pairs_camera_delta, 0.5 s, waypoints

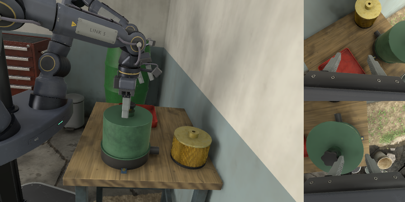R -86 30 688, -12 92 38, 2 39 -92, 56. L -25 -102 955, 31 95 9, -57 25 -78, 70. Base. Camera 526, 12 -92 -38

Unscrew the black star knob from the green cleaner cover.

R: position x=+35 y=-8 z=+29 rotation rx=-0.4 ry=+0.4 rz=-0.2 | L: rotation rx=+0.0 ry=-0.4 rz=-0.2 | base forward=+0 left=+0 turn_left=+0.0
